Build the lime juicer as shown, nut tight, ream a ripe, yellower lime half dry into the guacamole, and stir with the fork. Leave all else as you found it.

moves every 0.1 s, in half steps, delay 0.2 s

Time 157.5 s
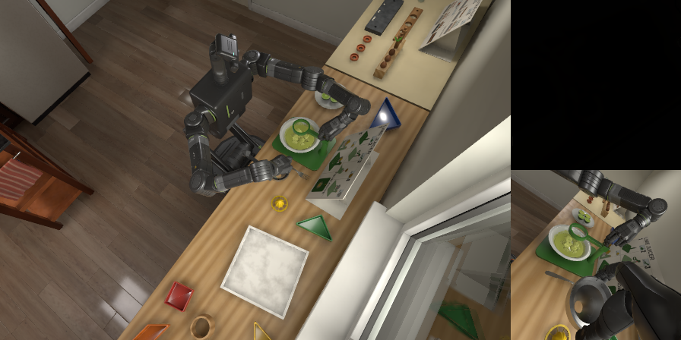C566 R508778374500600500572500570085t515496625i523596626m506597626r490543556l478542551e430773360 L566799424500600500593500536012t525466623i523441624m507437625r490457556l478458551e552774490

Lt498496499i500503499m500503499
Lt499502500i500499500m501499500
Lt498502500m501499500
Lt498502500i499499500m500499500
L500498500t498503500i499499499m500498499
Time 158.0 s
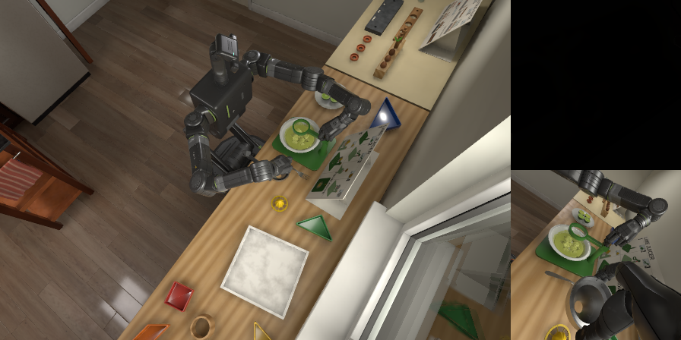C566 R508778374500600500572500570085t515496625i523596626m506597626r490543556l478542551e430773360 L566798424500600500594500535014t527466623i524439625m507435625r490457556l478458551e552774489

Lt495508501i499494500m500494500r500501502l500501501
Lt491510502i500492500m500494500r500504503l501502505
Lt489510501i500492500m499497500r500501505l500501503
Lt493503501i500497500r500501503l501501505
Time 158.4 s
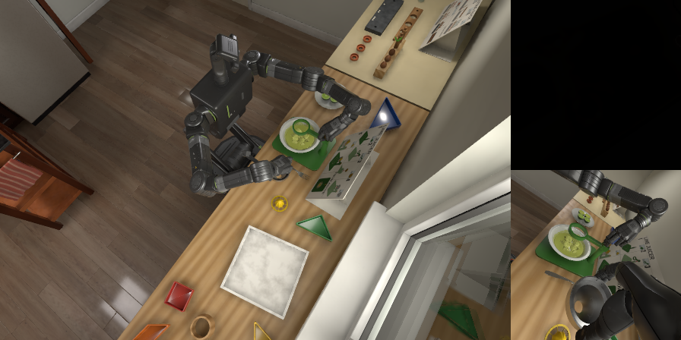C566 R508778374500600500572500570085t515496625i523596626m506597626r490543556l478542551e430773360 L566798424500600500594500535023t526471623i524435625m507432625r490457556l478458551e552774490

L500498504500488500500r500499505l501501504
L500498504500454500500e529516555
L500498504500420500500r500499503l500501502
L499498507498396501500r500500502
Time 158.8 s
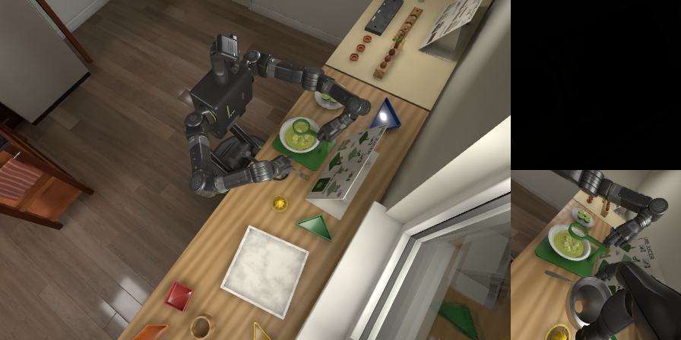C566 R508778374500600500572500570085t515496625i523596626m506597626r490543556l478542551e430773360 L567798423500600500593499538035t516479624i523428625m506429625r490459562l479460557e553774490

L498498505498384501500l500500501e533520610
L497496503498384501500r500501501
L496496502497386499500r500501501
L496496500497390499500
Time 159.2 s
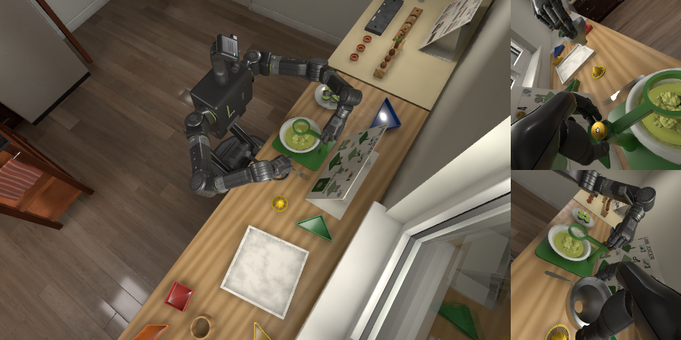C566 R508778374500600500572500570085t515496625i523596626m506597626r490543556l478542551e430773360 L567799424500600501551499586034t516478625i523428625m506429625r490459565l478461559e561779510

L496498502498390501500
L498498501498408501500t499494500i500504501m500504501e497468503
L498496501497448499500
Lt500494500i500505500m500505500
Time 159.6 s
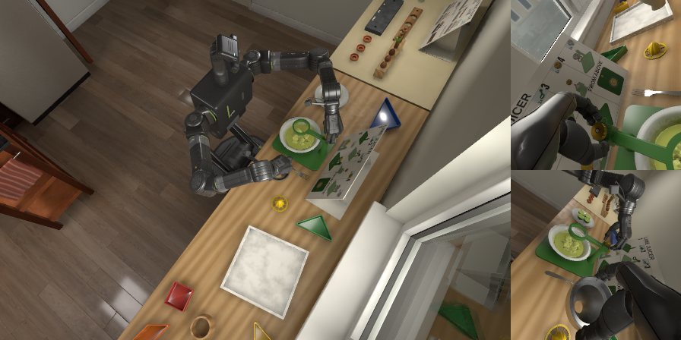C566 R508778374500600500572500570085t515496625i523596626m506597626r490543556l478542551e430773360 L566799424500600501477499597034t516478625i523428625m506429625r490460566l478461560e562776521

L499498503500498500500t500495500i500507500m500506500
Lt500500499i500507500m500506500
Lt500498499i500501499m500502499
Lt501486496i499506498m500506497r500500499l500500499
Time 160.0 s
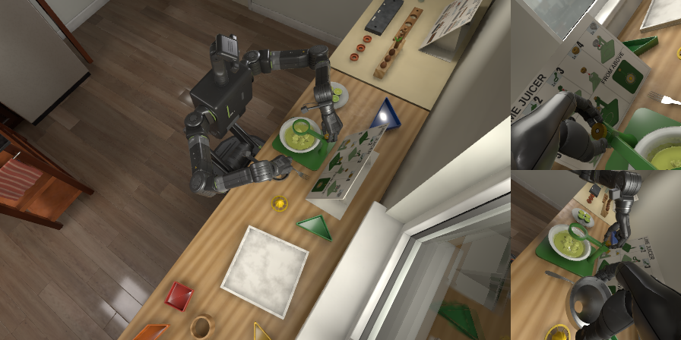C566 R508778374500600500572500570085t515496625i523596626m506597626r490543556l478542551e430773360 L566798424500600500455500589023t515473625i524434626m506434626r490460566l478461560e562773521

Lt503472491i498511496m499511495r500500497l501500497
Lt504463485i498517494m499517492
Lt504465485r500500497l501499497
L501498502500516500500i497517494m500518492r500500497
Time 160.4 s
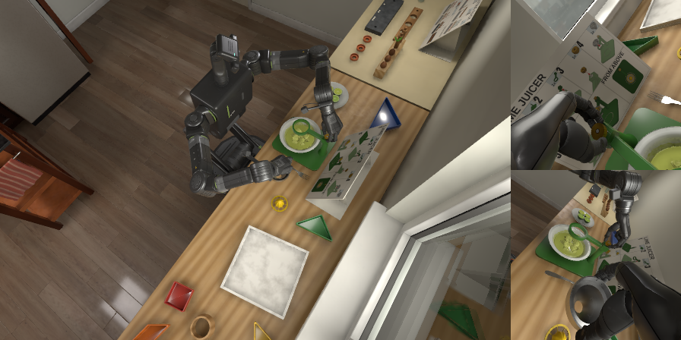C566 R508778374500600500572500570085t515496625i523596626m506597626r490543556l478542551e430773360 L566798424500600500455500589020t515471624i524436625m506435626r490460565l479461558e562773521

L501498502500548500500r500500497l500500498
L501498502501576502500t503466485m499518492r500500497l500500498
L501498502501590502500t500469486i498516494m498516492l500500498
L498498501500592500500t496468486i498517494m499515493r500499497l500499498
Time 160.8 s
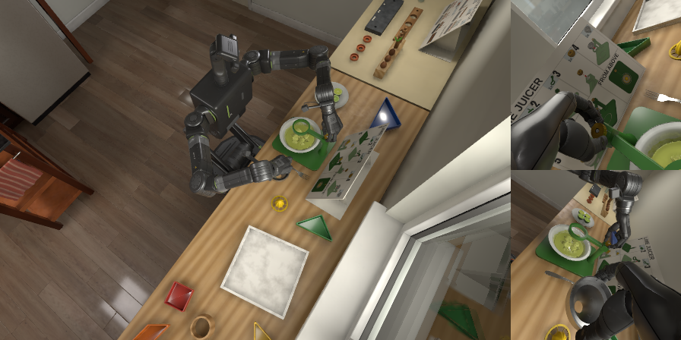C566 R508778374500600500572500570085t515496625i523596626m506597626r490543556l478542551e430773360 L566798424500600501467500594019t518470624i524437625m507436625r490460561l479460555e562775521

L496498502497594499500t493467485i498518493l500499498
L495496502498578501500i497519493l500499498
L493496503500544500500t488468486m501511495r499499499
hold
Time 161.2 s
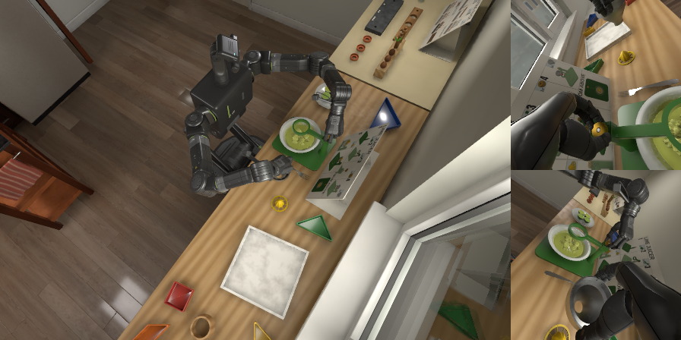C566 R508778374500600500572500570085t515496625i523596626m506597626r490543556l478542551e430773360 L567799424500600500528500596015t526468624i524435626m505440624r490459558l479459552e562779516

Lt486469486i498516494m500514494r500499499l500499499
hold
Lt485470486i498515494m500515493r500498499
hold
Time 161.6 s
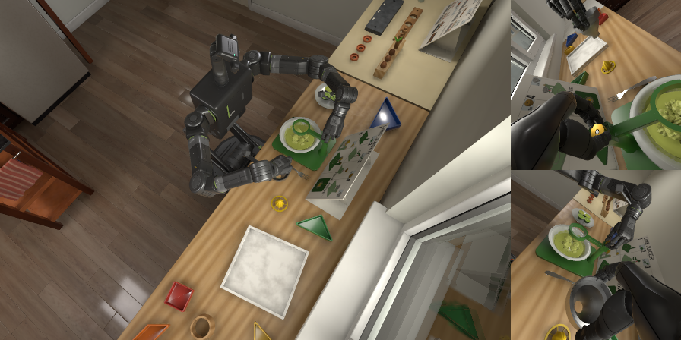C566 R508778374500600500572500570085t515496625i523596626m506597626r490543556l478542551e430773360 L566798424500600500545500589014t525467624i524438625m505438625r490458557l478458551e561780512

R506494515500496500500 Lt495483494i498508497m501509496r500499500
R520488539500488500500 L503498501t500498500i499500500m500501500r500501500
R536480572500478500500 L503486501t501501500i500498500m500499500
R550474598500470500500 L502460504t499501500i500498500r500501500e496474491
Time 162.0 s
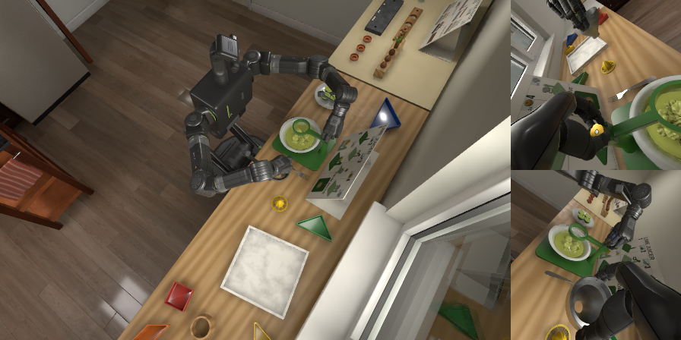C566 R508778374500600500571500570085t515496625i523596626m506597626r490543556l478542551e431773360 L566798424500600500545500589014t524467624i525439624m505437625r490457556l478458551e561780512

R559474614500466500500 L504438514500498500500i499500500e496462500
R560478622500464500500 L510438533500494500500t498501500i500499500m500498500r500501501l500501501
R559488620499464498500 L519460564500488500500t495508500i500493500m501492500r500501504l500500503
R559492620499462498500e587482558 L532488597500480500500t493514500i500487500m501487500l500501503
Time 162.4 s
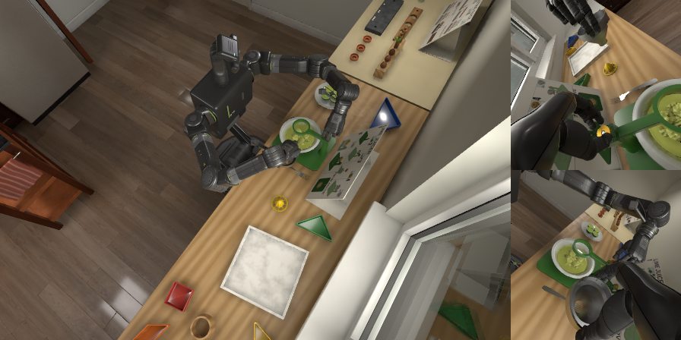C566 R518774391500600500557500582085t515496625i523596626m506597626r490543556l478542551e444770365 L567792424500600500545500589017t525469624i524437625m505436625r490458556l478458550e561775512

R561498619500464500500 L542508619500474500500t493517500i499483500m501484500r500501507l501502506
R559504620500464500500 L545518631500472500500t495515500i499485500m501486500r500501505l501502503
R559510618499464498500 L544518629500472500500r500500504e491520624
R556514613501464497500 L544518629500472500500r500500502l500500502e481518622
